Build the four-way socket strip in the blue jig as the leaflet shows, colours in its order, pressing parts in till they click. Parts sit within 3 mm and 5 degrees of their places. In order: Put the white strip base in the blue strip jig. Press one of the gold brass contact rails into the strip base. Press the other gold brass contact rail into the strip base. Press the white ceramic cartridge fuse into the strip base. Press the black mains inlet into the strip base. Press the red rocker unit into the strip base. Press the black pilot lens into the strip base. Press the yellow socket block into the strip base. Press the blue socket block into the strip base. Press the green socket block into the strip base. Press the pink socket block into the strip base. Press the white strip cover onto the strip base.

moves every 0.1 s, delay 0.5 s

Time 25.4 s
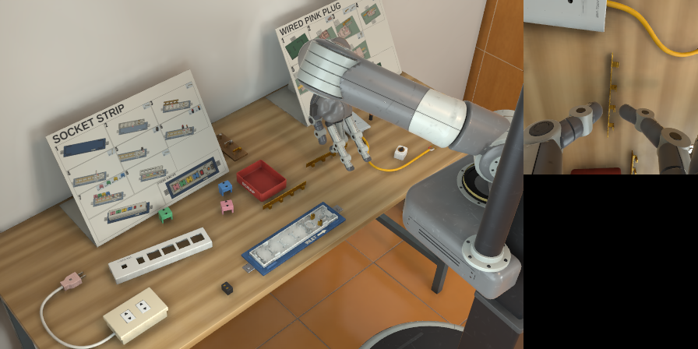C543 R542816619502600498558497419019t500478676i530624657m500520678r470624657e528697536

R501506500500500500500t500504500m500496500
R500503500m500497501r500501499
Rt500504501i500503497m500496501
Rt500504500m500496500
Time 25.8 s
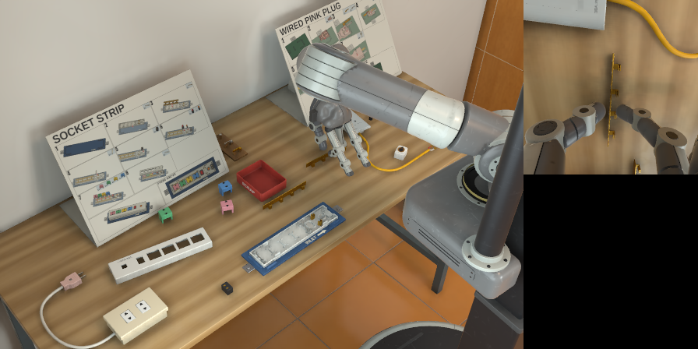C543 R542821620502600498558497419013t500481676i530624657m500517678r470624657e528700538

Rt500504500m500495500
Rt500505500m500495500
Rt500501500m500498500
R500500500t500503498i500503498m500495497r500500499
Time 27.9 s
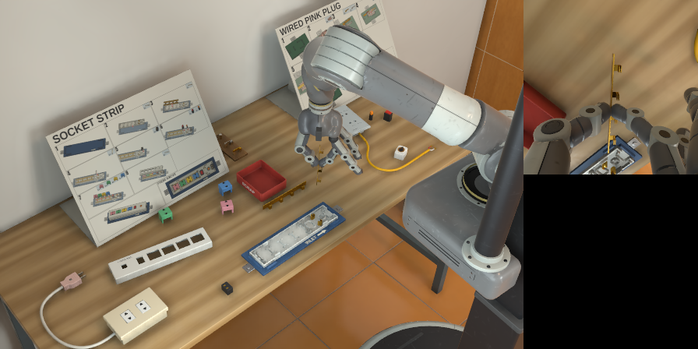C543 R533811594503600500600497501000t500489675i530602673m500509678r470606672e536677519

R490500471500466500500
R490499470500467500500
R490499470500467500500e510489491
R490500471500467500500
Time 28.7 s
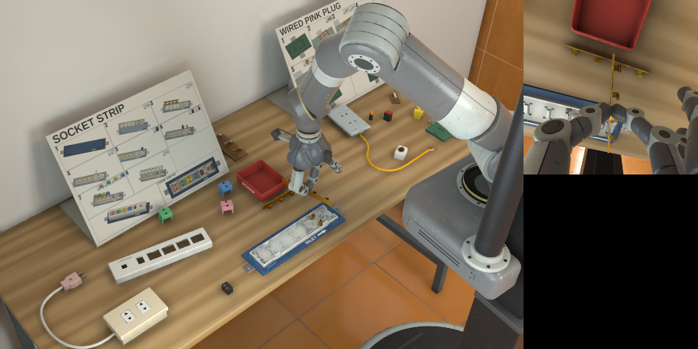C543 R523811568501600502548497588000t500489675i530595676m500509678r470606672e547663511

R490500471500467500500
R490500471499469500500
R490501472499472500500
R491503473500480500500
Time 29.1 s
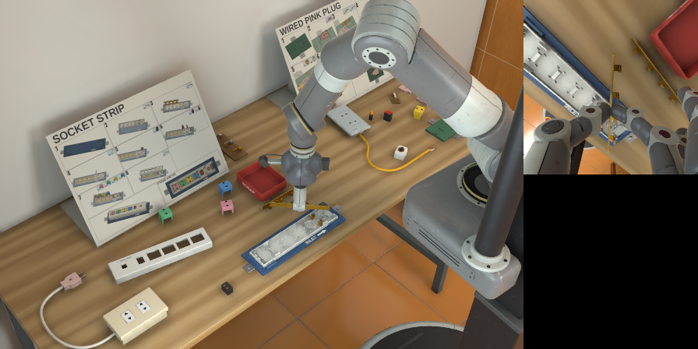C543 R519812555500600503496497600000t500489675i530595676m500509678r470606672e551659510

R492505477500489500500
R495508487500495500500
R499510497
R501507500
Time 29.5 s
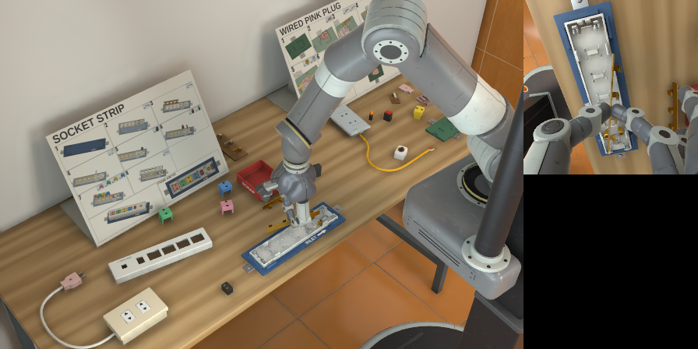C543 R514812542499600502449497586000t500489675i530595676m500509678r470606672e553657508

hold
hold
hold
R500503500501500502500
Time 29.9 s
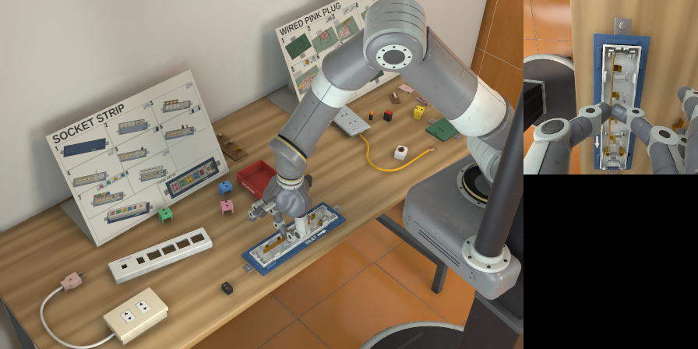C543 R511815534499600503435497576000t500489675i530595676m500509678r470606672e551659506

R501506500501500503500
R501507500501500502500
R500506500
R500505500
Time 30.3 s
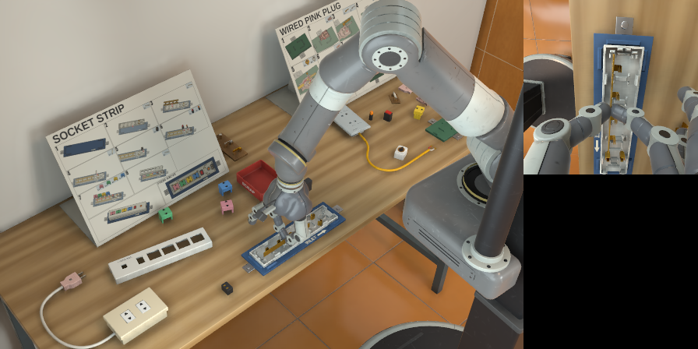C543 R511816534498600502436497577000t500489675i530595676m500509678r470606672e551660506

R500504500t500504499i500499500m500494498r500502499
Rt500501500m500498499r500501500
Rt500499500i500501500m500501500
Rt500497500i500501500m500502500
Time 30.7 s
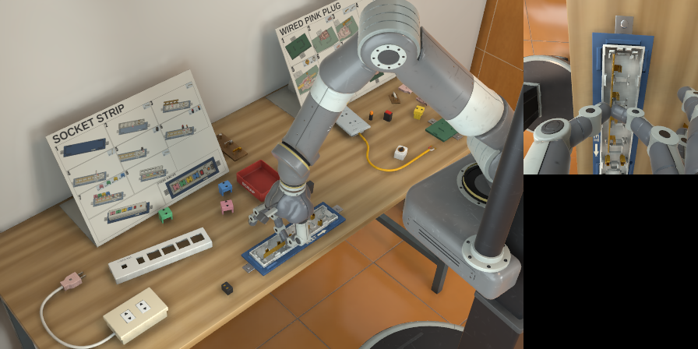C543 R511818534496600504436494576000t500489675i530595676m500509678r470606672e549660508

Rt500496500m500502499
hold
Rt500496501m500501500
hold
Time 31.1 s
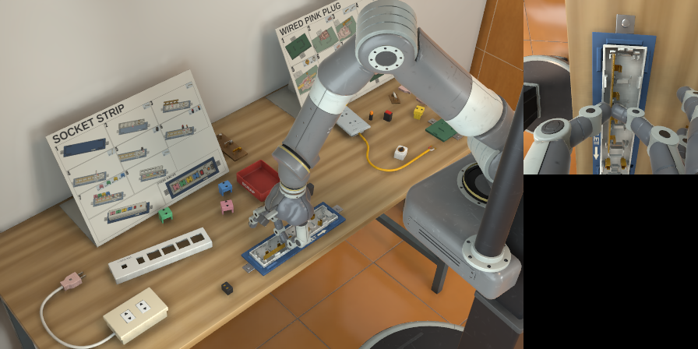C543 R511819534496600504436494577000t500489675i530594676m500510678r470607671e549661508

Rt500495502
hold
hold
R501496500t500494503
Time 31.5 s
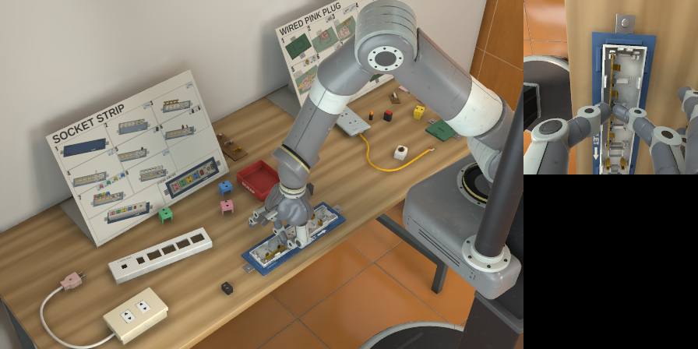C543 R511819534496600504436494577002t500488674i530596676m500513678r470605672e549661508

R501489500t500492503m500501500
R501481505t500496501i500511494m500502500r500507495
R502477513t500499500i500517490r500512492e514487496
R503479526t500501499i500521487r500510493
R505484538501500500500i500516489m500501500r500514489
R506491548i500513490
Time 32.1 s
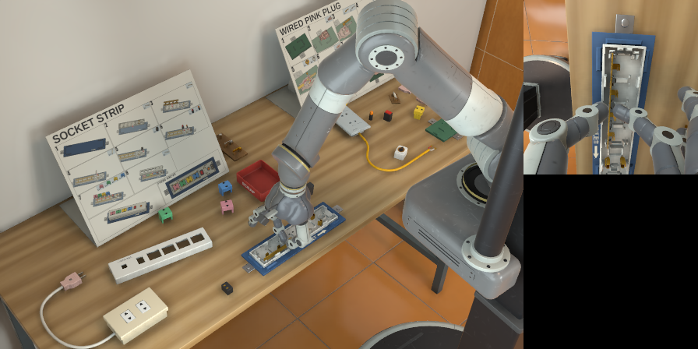C543 R511817534495600504436494577007t500483676i530596676m500513678r470605672e551659507

R507495553501501500500i500508493r500509492
R507498554r500505496
R507501553i500503498r500505496
R507504550501501500500r500505496
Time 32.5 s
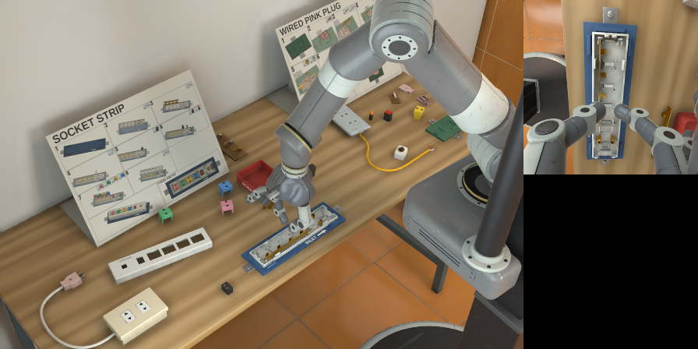C543 R513808545495600504436493576010t500482676i530616664m500515678r470615665e556655510

R506506544
R505509534
R504512525
R502512514
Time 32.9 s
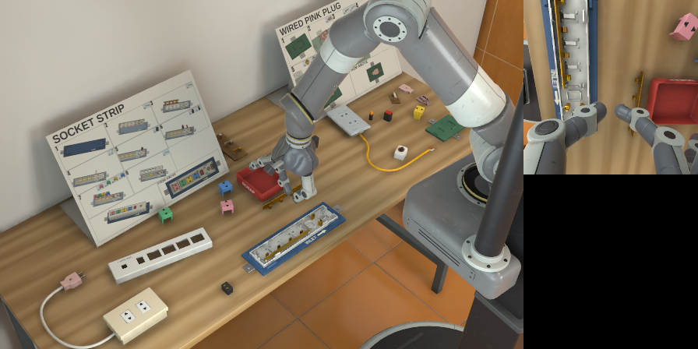C543 R516807569495600505436493577010t500482676i530624658m500515678r470622660e555656524

R500510504
R500506500
hold
hold
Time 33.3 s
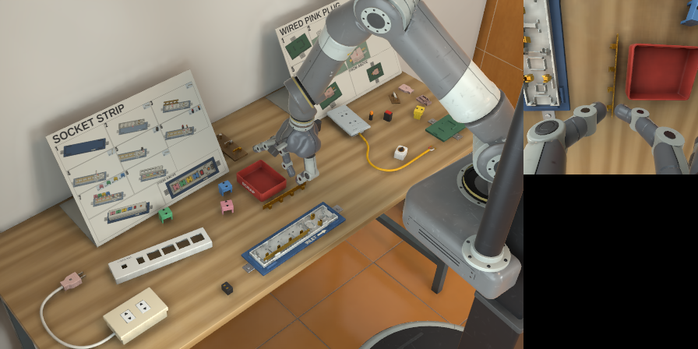C543 R518811585495600506437493577010t500482676i530625657m500515678r470624657e553660536

hold
R500503499500501501500
R500506499
R500510500
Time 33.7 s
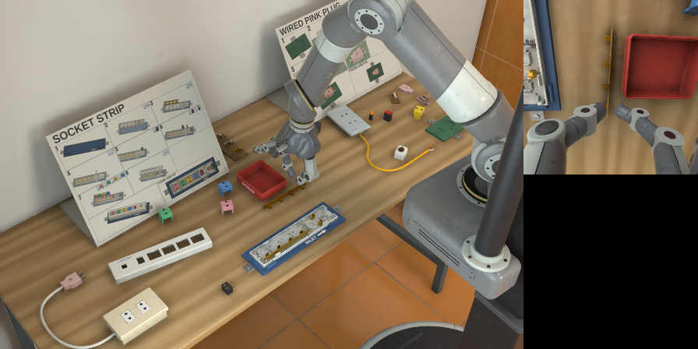C543 R519814586495600506437492577010t500482676i530624657m500515678r470624657e551662538

R499512500501500500500
R500512500
R500511500t500504500m500496500
R500508500t500505500m500495500
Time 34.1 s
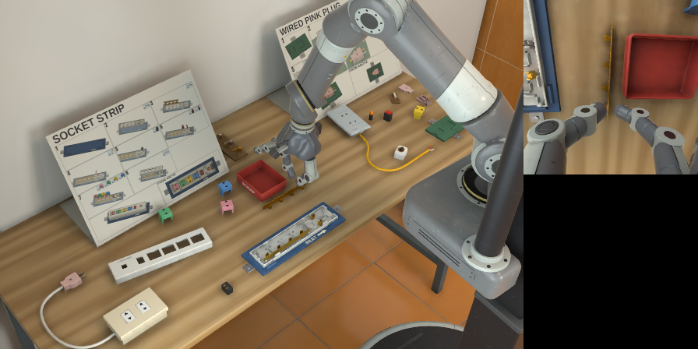C543 R519816586495600506438492578010t500482676i530624657m500515678r470624657e551662539

R500506500m500495500
Rt500505500m500495500
Rt500505500m500495500
Rt500501500m500498499
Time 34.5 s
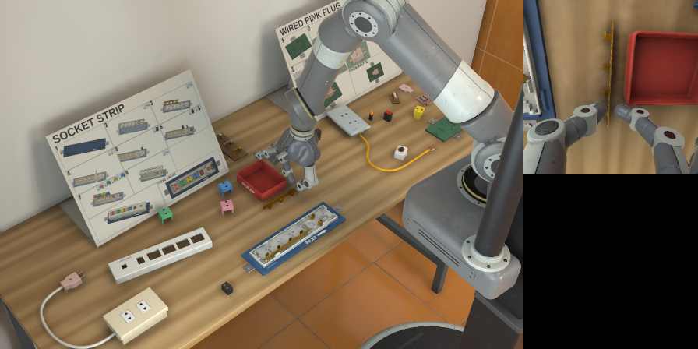C543 R518821586495600507438491578009t500483676i530624657m500515678r470625657e549666541

Rt500503498i500497502m500493496r500497502
Rt500506497i500493506m500488494r500493506
Rt500508496i500493506m500487494r500493506
Ri500492506r500492506
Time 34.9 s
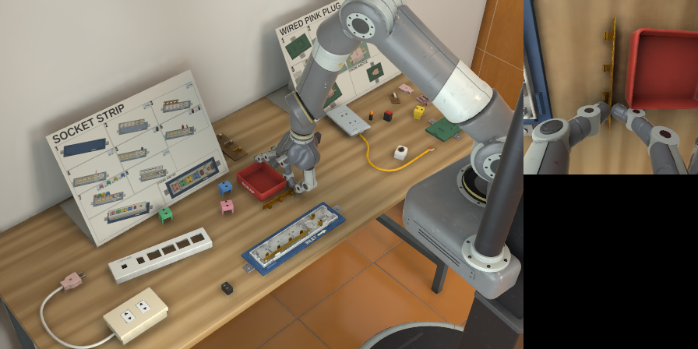C543 R518823586495600507438491578000t500488676i530624657m500510679r470624657e548667542

R500497500i500492506r500492506
R500494500i500492506r500492506
R501491500i500492505r500492505
R501490500i500492505r500492505
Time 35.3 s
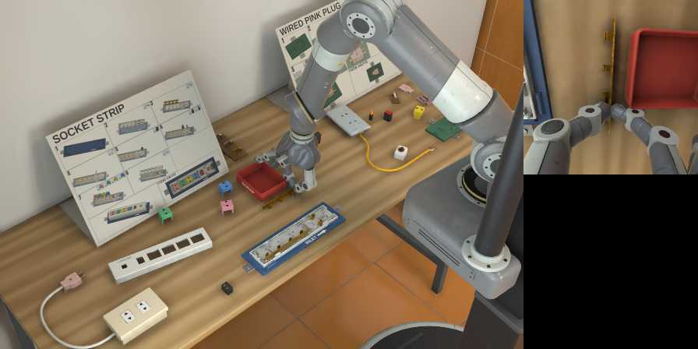C543 R518823586495600507438491578000t500488675i530619662m500508677r470619662e548667542

R500490500i500492505r500492505
R500491500i500492505r500492505
R500494500
hold
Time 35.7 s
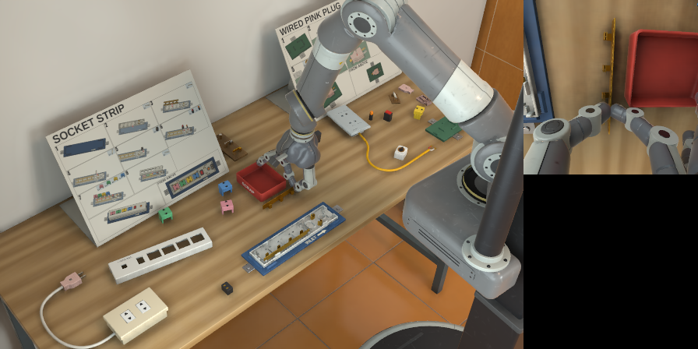C543 R519820586495600507438491578000t500489675i530610668m500508677r470610668e549665541

hold
hold
R500494500
R499489498
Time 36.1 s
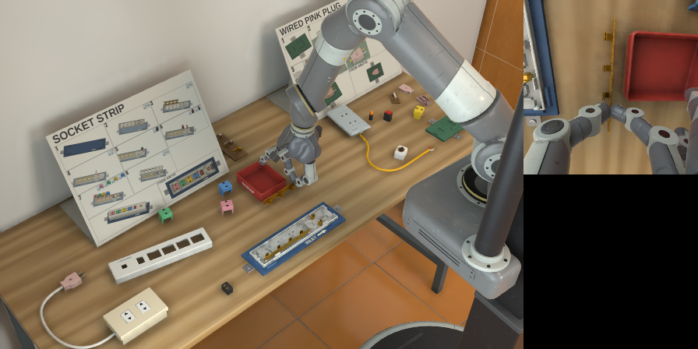C543 R519817586494600507438491578000t500489675i530601674m500508677r470601674e551663539

R499489489499500500500e502494485
R498492479499500499500e501494480
R496494468499500499500
R495496461499499498500
R494498456498499498500
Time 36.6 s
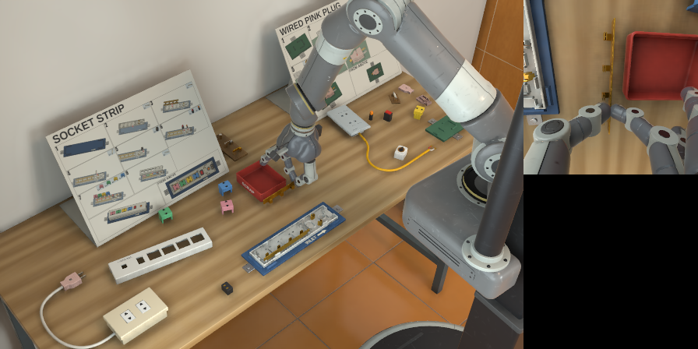C543 R518815586494600507438491578000t500489675i530599675m500508677r470599675e552661537

R493500452498499498500
R495500455498499499500
R496501460498499499500
R496502469
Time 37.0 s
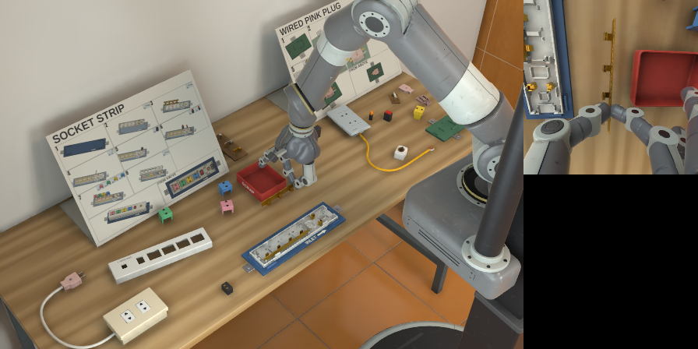C543 R517812577495600506438493578000t500489675i530599675m500508677r470599675e552659531

R497504477499500499500
R499507488
R500509497
R500506501
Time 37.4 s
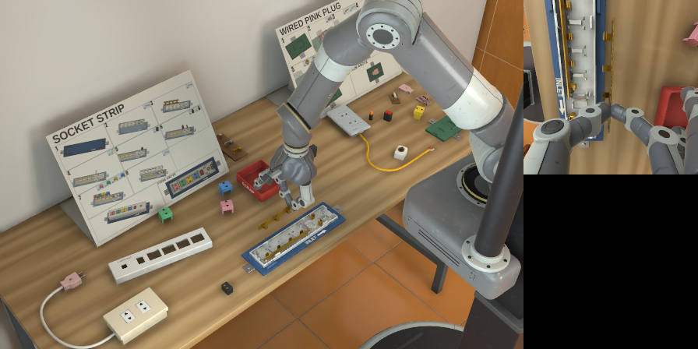C543 R514811554498600503437496577000t500489675i530599675m500508677r470599675e553657516

hold
hold
hold
R500504500499500504500
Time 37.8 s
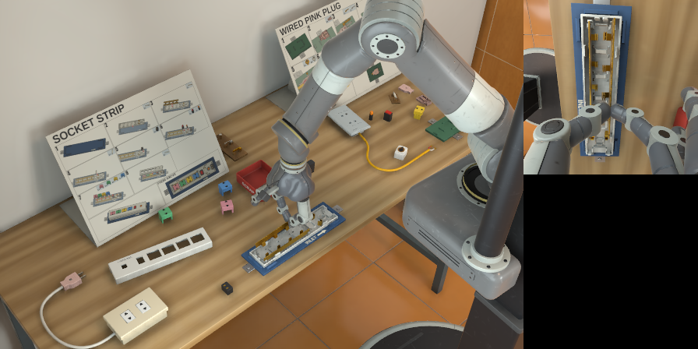C543 R513814546499600502436498577000t500489675i530599675m500508677r470599675e551659513

R501507499500499506500
R502506501500500504500
R500505500500500502500
R500506500
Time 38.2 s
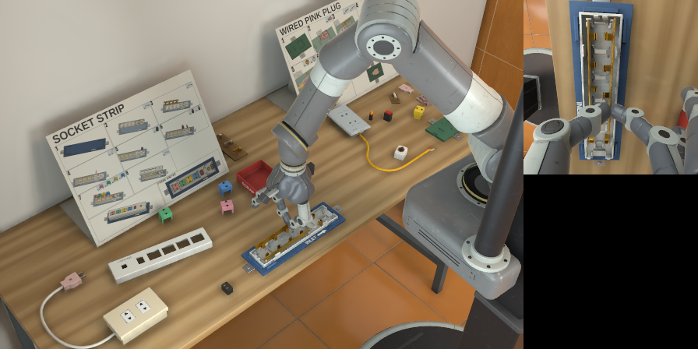C543 R513815546499600502436498577000t500489675i530599675m500508677r470599675e551659514

R500505500
R500504500
R500503500t500506498m500492497
R500502500t500502499m500497499
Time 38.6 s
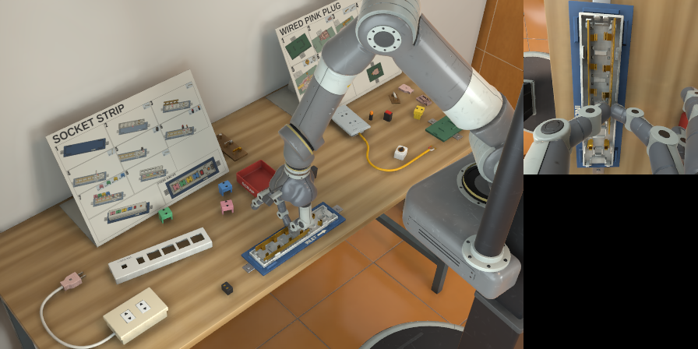C543 R513817546493600502436494577000t500489675i530599675m500508677r470599675e551659520

Rt500499500m500501500
Rt500498500m500502500
Rt500497500m500503500
Rt500497500
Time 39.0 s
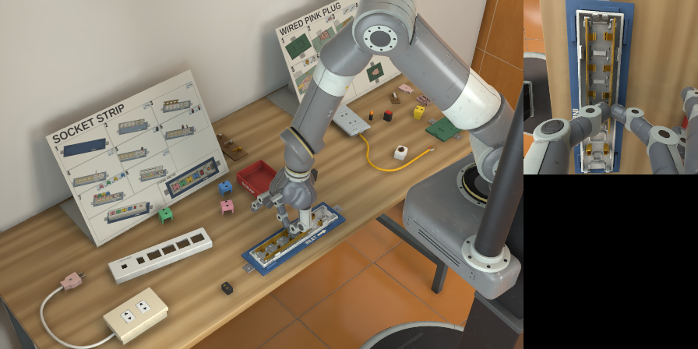C543 R513820546493600502436494577000t500489675i530599675m500508677r470599675e550660521

hold
R501501500t500497500m500502500
hold
Rt500497501m500503501
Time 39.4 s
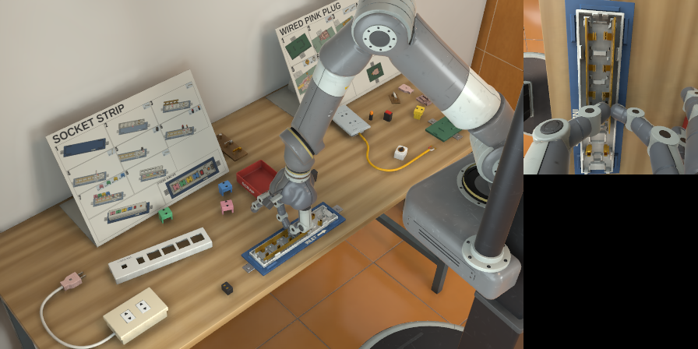C543 R513820546492600502436494577000t500488675i530599675m500510677r470599675e550660521

hold
hold
R500495500
R501489501t500494501i500505497m500506501r500505497
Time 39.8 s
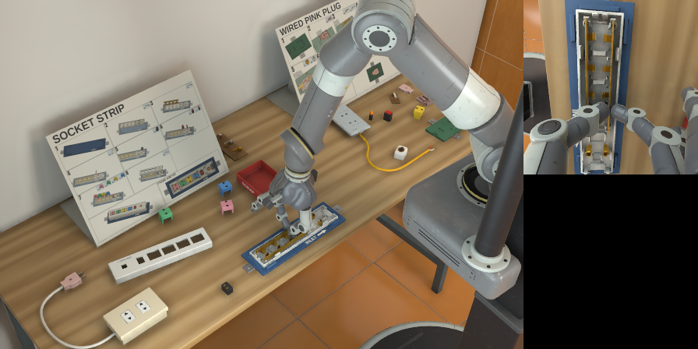C543 R513820546492600502436494577003t500485675i530599675m500511677r470599675e550660521

R503481504500502500500t500496500i500514491r500514491
R506477510500505500500t500498500i500515491m500503500r500515491
R512479520500509500500i500515490r500515490
R518485531500513499500i500513490r500513490e510491503
R522490538500516499500e506495508
R523494539500517499500e504498513
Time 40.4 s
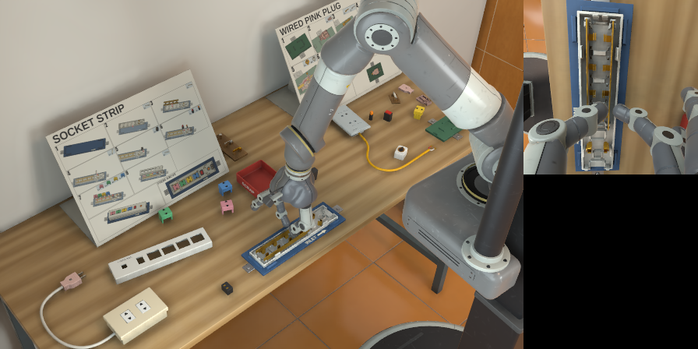C543 R514816546493600502436494577009t500482676i530601674m500515678r470601674e553657519

R525497540500517499500i500505496r500505496e502500515
R525499540500518499500
R525500541501518499500i500504496
R524500541501518500500
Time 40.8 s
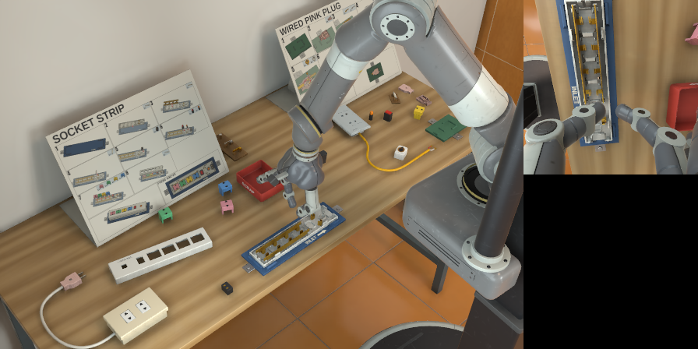C543 R520808557493600503450494586012t500481676i530619662m500517678r470619662e558653521

R524500540500518500500r500501499
R525500540500517499500
R524501540500517499500
R524500541501518499500
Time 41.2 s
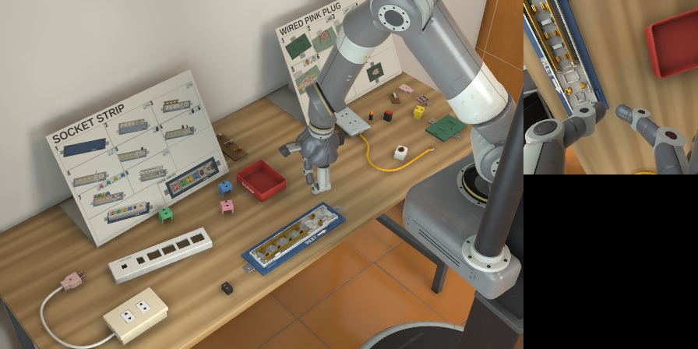C543 R531807575495600504475494597012t500481676i530623658m500517678r470623658e559653528

R525500541501518499500
R525500540500517500500e495512520
R525500540500517500500
R524500540500518499500
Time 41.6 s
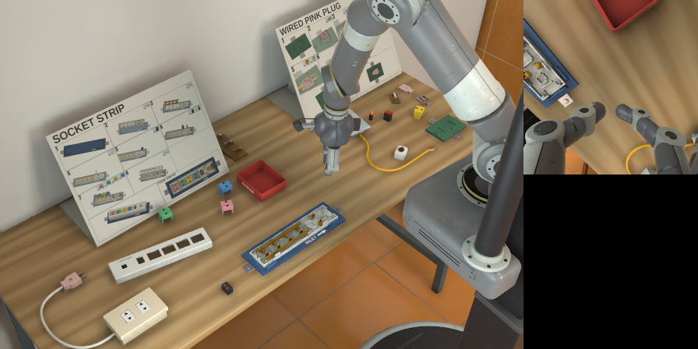C543 R542807593497600505502495600012t500481676i530624657m500517678r470625657e558656538

R524500541501518499500
R524500541501518500500
R525499540500518500500
R525500540500517500500
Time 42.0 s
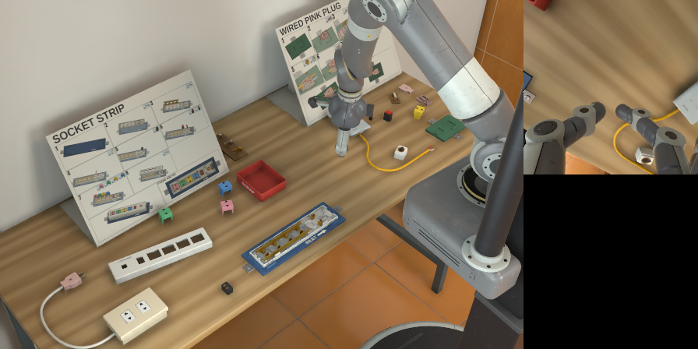C543 R554807611499600506530495595012t500481676i530625657m500517678r470625657e556661547

R524500540500517500500
R524500540500518500500
R525500541501518499500
R525500540501517499500
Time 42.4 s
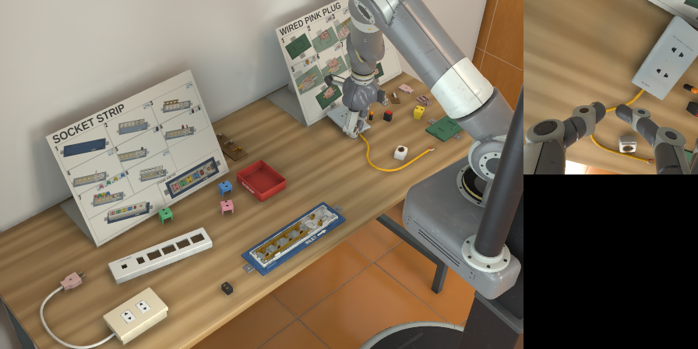C543 R565807629502600505556495583012t500481675i530625657m500517678r470625657e555669558

R524500540500517500500
R524500541500518500500e508527528
R525501541501518500500e510528528
R524502540501517500500e515527528
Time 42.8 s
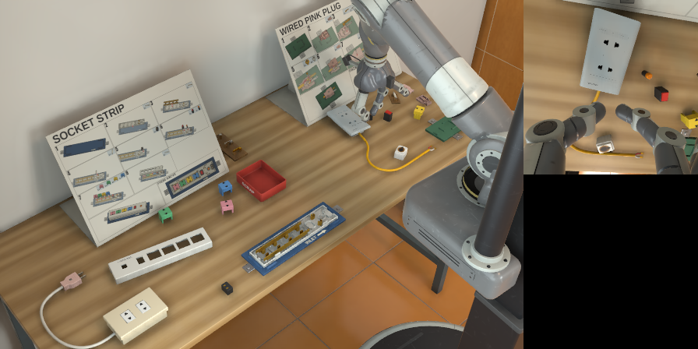C543 R576807647503600504576495564012t500481675i530625657m500517678r470625657e556678570

R524504538500517500500e518529528
R522506535500516500500e519529526
R517510528501513501500e517526521
R512512520501509501500e514521515
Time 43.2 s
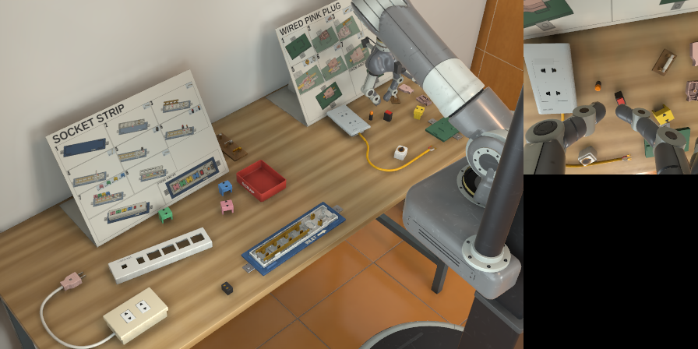C543 R587807665505600502591494541012t500481675i530625657m500517678r470625657e560690583

R506512511501505500500
R502510504
R500506500
hold
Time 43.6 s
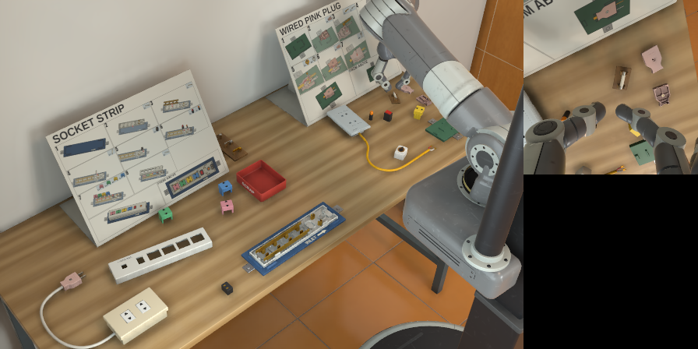C543 R597809682506600500598494517012t500481675i530625657m500517678r470625657e569704595

hold
hold
R499503501
R499506501
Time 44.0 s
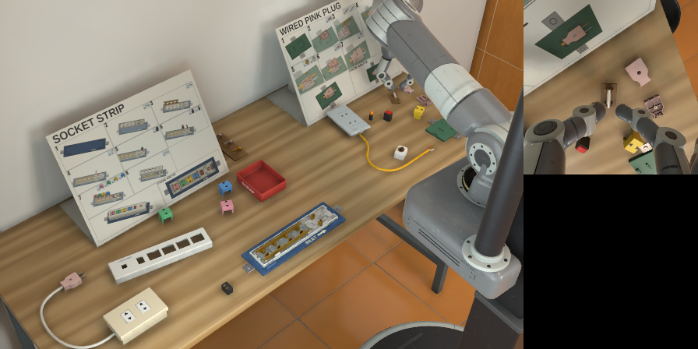C543 R600814686506600500599494510012t500481675i530625657m500517678r470625657e571708598

R499509501
R500511500
R500511500
R500510500t500503500m500496500
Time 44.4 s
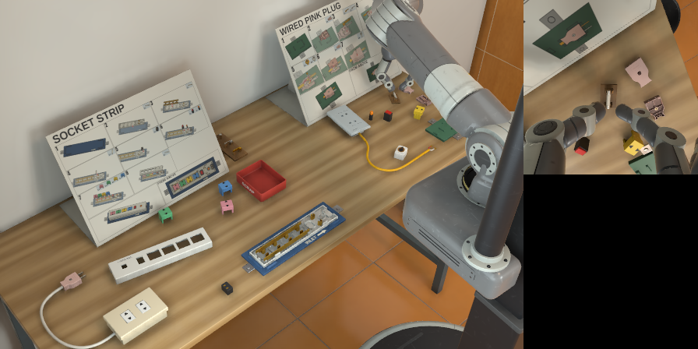C543 R600814686506600500599494510012t500481675i530625657m500517678r470625657e571709598

R500507500t500504500m500495500
R500505500
R500503500t500504500m500495500
Rt500504500m500495500
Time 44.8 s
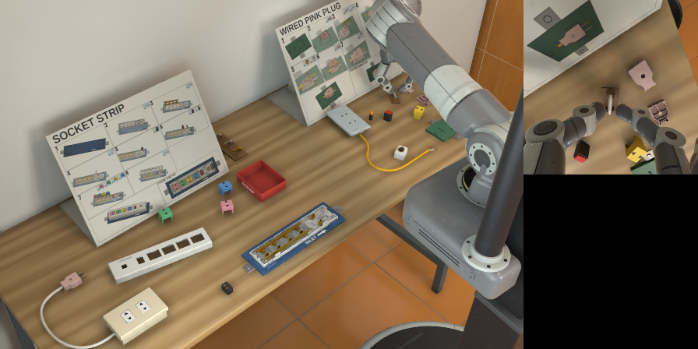C543 R599819686506600500599494510012t500481675i530625657m500517678r470625657e571711598

Rt500501500m500499500
Rt500501499i500499501m500496498r500499501
Rt500504498i500494505m500492496r500495504
Rt500507497i500493506m500488495r500493506
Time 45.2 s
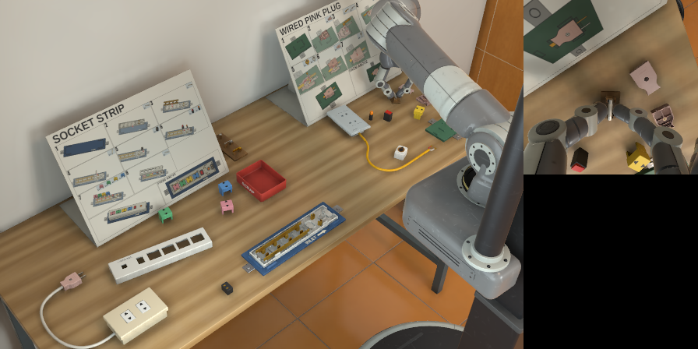C543 R599822686506600500599494510005t500484675i530625657m500512678r470625657e572713599

Ri500492506m500490495r500493506
R500499500i500492506m500490495r500492506
R500494500t500507497i500492506m500490496r500492506
R499488499i500492505r500492506
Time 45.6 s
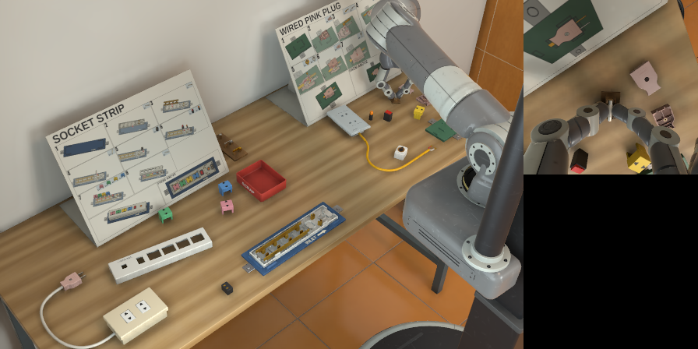C543 R599822686506600500599494510002t500485676i530624657m500511678r470624657e572713599

R497483493501499500500i500492505r500492505
R493481486500498500500i500492505r500492505
R487483475500497500500i500492505r500493504
R482488465500495500500i500492505r500493504
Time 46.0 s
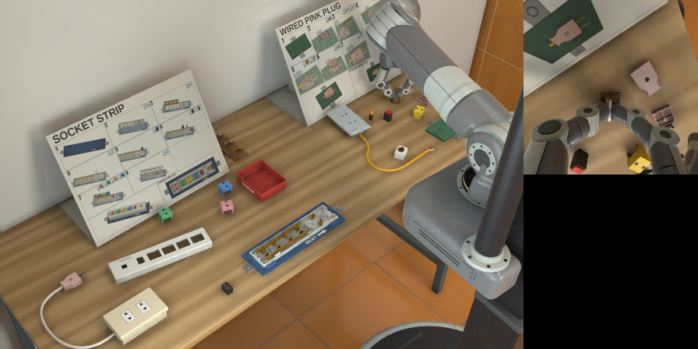C543 R599822686506600500599494510000t500486675i530615665m500510677r470615665e572712599

R478493458499494500500i500491504r500494503
R476496454499494500500e474476467
R475499452499494499500i500495502r500496502
R475500452499494499500r500496502
